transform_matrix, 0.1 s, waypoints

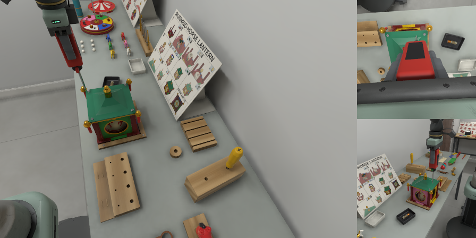R 383 -270 330, -1 0 -100, 100 3 -1, 42. Base. Camera -187 -355 684, 55 -27 -79, -35 -93 8
matrix: -0.027 1.000 -0.008 0.383 1.000 0.027 0.004 -0.270 0.005 -0.007 -1.000 0.330; gripper: 0.042
base: 0.000 0.000 0.000

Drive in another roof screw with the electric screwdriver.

matrix: -0.001 1.000 0.004 0.411 1.000 0.001 0.001 -0.270 0.001 0.004 -1.000 0.330; gripper: 0.032
base: -0.001 0.000 0.000
